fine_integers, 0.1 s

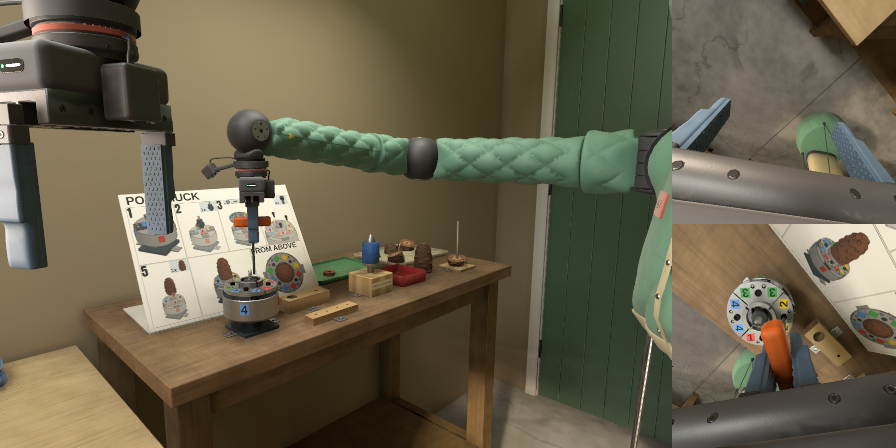R 881 7 183, 0 0 -100, 46 -89 0, 15. L 705 567 294, 0 0 -100, 0 -100 0, 110. Base. Camera 447 827 350, 30 -94 -16, -95 -30 -1
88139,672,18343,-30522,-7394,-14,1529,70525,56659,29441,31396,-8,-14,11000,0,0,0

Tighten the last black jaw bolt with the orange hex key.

88200,670,17982,-29321,-11259,9,597,70511,56661,29450,31391,-8,-16,11000,0,3,0
